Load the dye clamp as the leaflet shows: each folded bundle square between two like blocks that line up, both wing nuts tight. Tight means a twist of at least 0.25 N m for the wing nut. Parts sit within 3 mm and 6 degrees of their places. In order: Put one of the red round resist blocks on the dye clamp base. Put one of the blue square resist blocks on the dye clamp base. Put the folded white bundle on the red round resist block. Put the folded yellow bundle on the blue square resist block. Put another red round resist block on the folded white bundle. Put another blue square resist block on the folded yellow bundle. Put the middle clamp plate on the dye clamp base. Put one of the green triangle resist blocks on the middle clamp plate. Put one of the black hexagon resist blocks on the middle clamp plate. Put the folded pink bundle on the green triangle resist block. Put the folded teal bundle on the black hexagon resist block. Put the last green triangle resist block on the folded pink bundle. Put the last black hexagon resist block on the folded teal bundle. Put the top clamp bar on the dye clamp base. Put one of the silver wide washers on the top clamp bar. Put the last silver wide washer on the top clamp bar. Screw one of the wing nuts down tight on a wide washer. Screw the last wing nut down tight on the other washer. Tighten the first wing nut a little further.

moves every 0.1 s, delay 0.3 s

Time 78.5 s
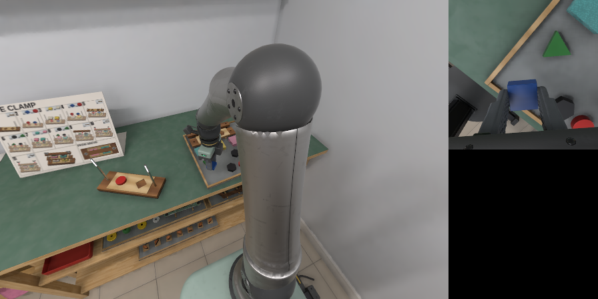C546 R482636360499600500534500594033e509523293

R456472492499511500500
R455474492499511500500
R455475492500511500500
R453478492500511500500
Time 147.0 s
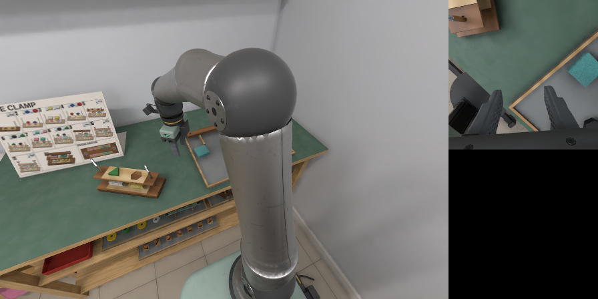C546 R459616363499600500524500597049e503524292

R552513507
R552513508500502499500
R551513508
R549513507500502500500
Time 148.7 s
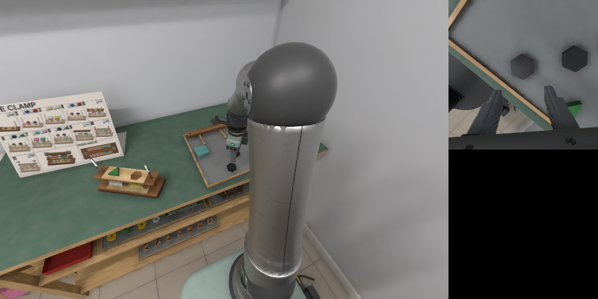C546 R508633370500600500532500595049e514523295

R496532501
R499523501
R500512500
hold
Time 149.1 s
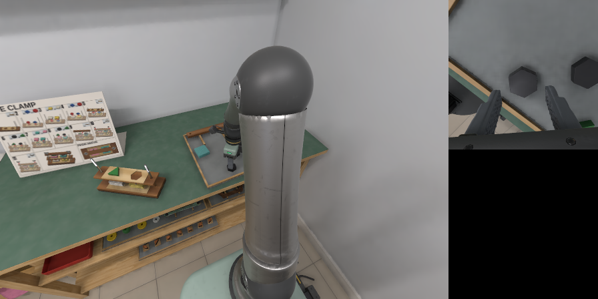C546 R505647370500600500532500595052e511527304

hold
hold
R500500500500500500477
hold
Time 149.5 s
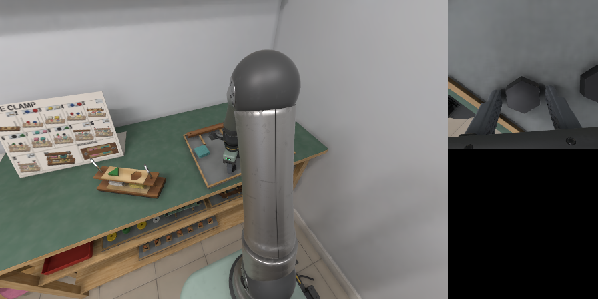C546 R505653370500600500532500595052e511529308

hold
hold
R500498500
R500491500
R500483500
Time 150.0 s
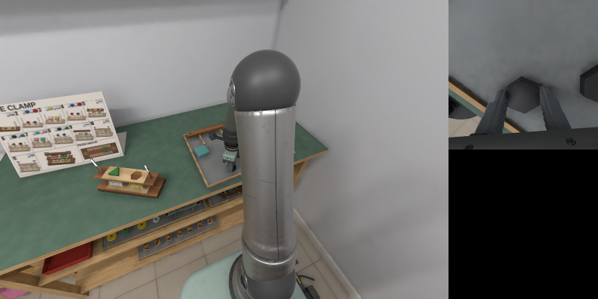C546 R505653370500600500532500595038e511529308

R500475500
R500471500
R501475500
R501483501
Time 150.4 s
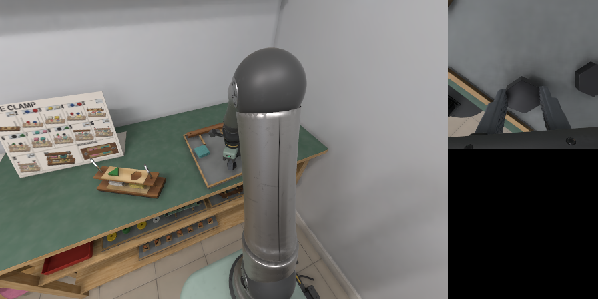C546 R505647370500600500532500595038e511528305

R500492500
hold
hold
hold
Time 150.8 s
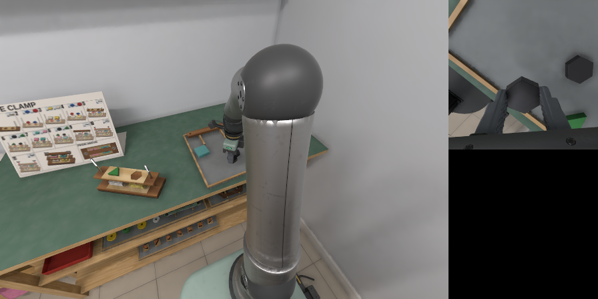C546 R505638371500600500532500595038e513525299

R489495498500499500500
R476490495
R464485491500498500500
R456481489500497500500
R453479489500497500500
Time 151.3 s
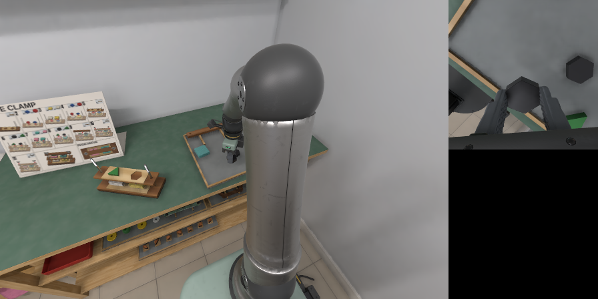C546 R505638370500600500532500595038e512524298

R452479489500498500500
R451479489500498500500
R451479488500497500500
R451480488500497501500
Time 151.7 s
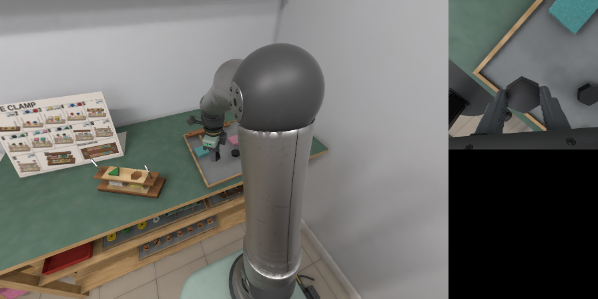C546 R485629366500600500528500596038e510523292

R451480488499497501500
R451481488499497500500
R451484488500498500500
R449487488500498500500
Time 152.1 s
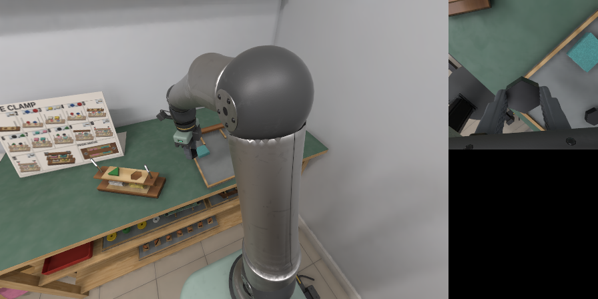C546 R463620361500600501524499597038e506523290

R448491488500497500500
R448496488500497500500
R448500487500497501500e472511508
R453511489500497501500
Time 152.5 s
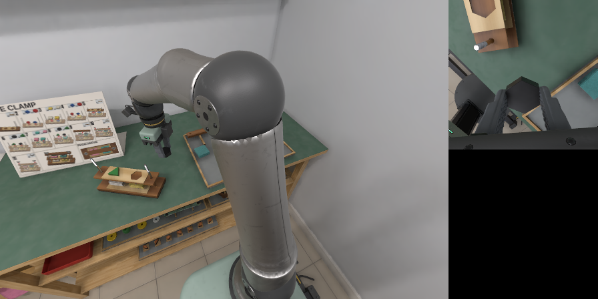C546 R441612356500600500520500598038e499525293

R460522490
R475533494500499500500
R489539497
R497534500
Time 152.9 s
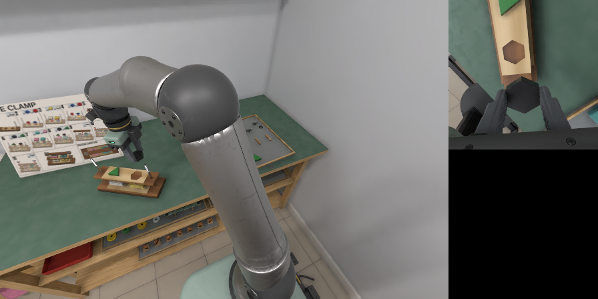C546 R418613350500600500516500599038e487530297

R500524500
R501512500
hold
hold
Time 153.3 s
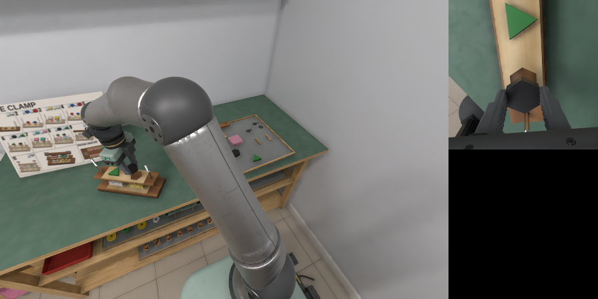C546 R411628349501600500515500599038e479535301

R500500500
R500501500
R501507500
R501513501
R501513501
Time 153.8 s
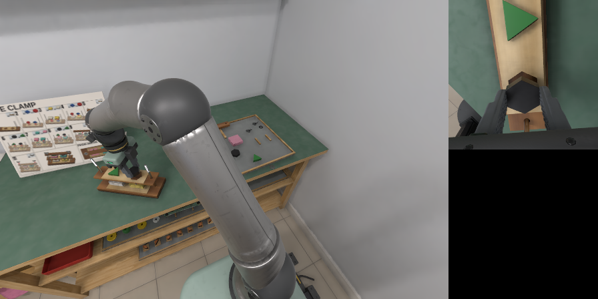C546 R411631349500600500515500599038e479536302

R500510500
R500505500
hold
hold
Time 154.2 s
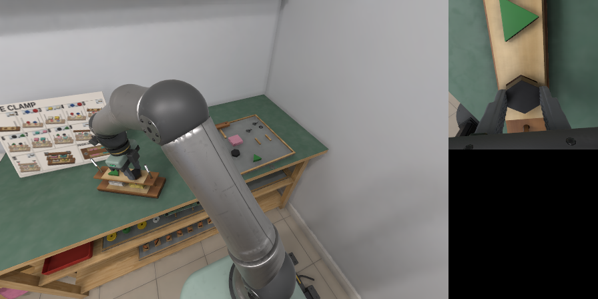C546 R411636349500600500515500599038e478537303

R500501500500500500514
R500501500500500500513
hold
hold
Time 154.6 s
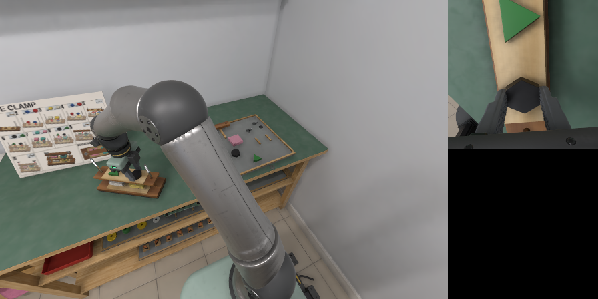C546 R411637349500600500515500599038e477537303

R500493500
R500482500
R500470500
R501459500
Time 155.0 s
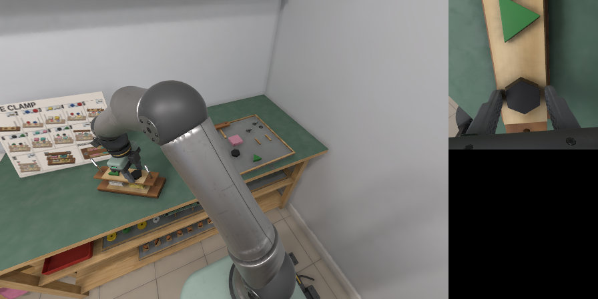C546 R411637349500600500515500599051e477537303

R509456505500498500500
R520462513500496500500
R531474521500495500500
R538488525500494500500
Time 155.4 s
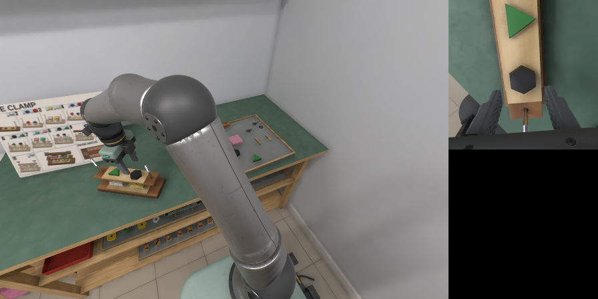C546 R412622349500600500514500599051e481534300

R542498528500493500500
R543502529500492500500
R543504528500492499500
R543506527500493499500
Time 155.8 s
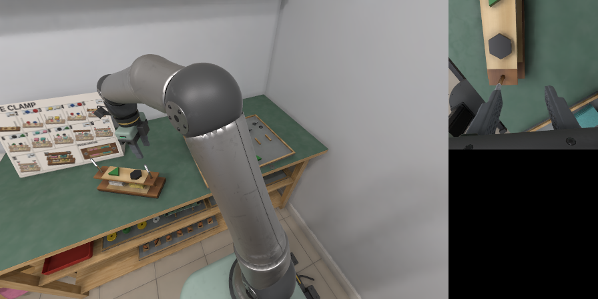C546 R426612359500600500506500600051e490530299

R542508528500493500500
R542509528500493500500
R542510528500493500500
R542510528500493500500
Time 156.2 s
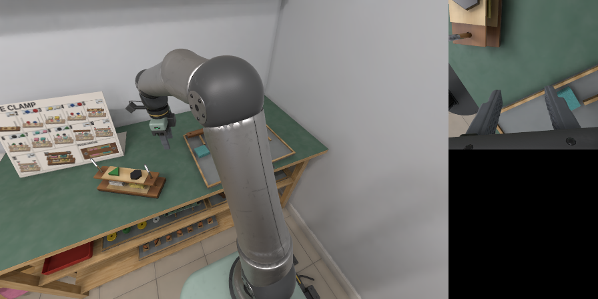C546 R446614371500600500494500600051e497529301

R542509527500493500500
R542509527501493500500
R543509528501493500500
R542510528500493500500
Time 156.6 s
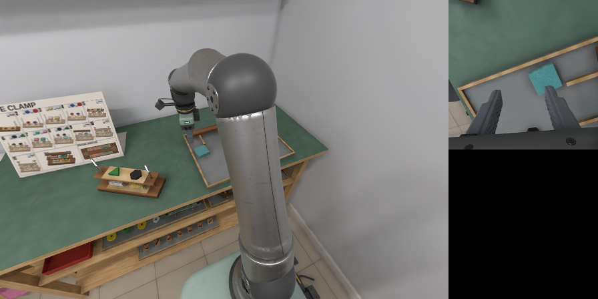C546 R465619383500600500483500599051e502529306

R542509528500493500500
R542509528500492499500
R542509528501492499500
R542510528501493500500
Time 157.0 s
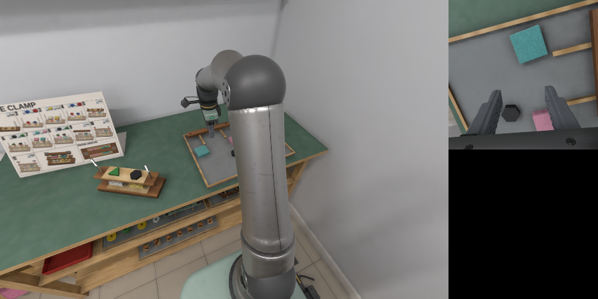C546 R484623396499600500472500596051e508532313

R541510527500494500500e512514520
R539510525500494500500e511515520
R530511519500495500500
R518514512501497500500
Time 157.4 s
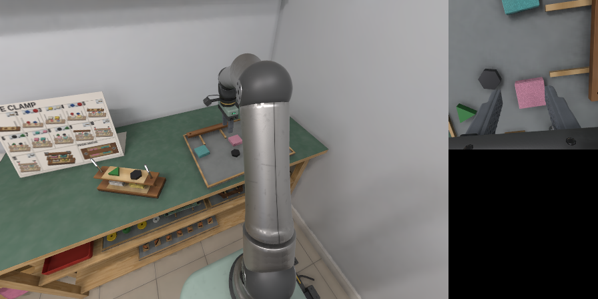C546 R503627408500600500461500592051e514537322

R507512506
R502506501
R500501500500500500500
hold
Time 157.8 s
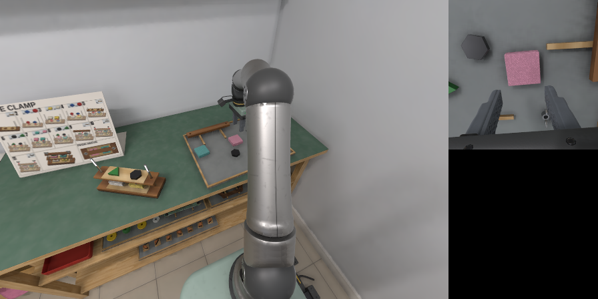C546 R514633415500600500455500589051e519543330

hold
R497511498500500500521
R494524497
R493534498
R494537498
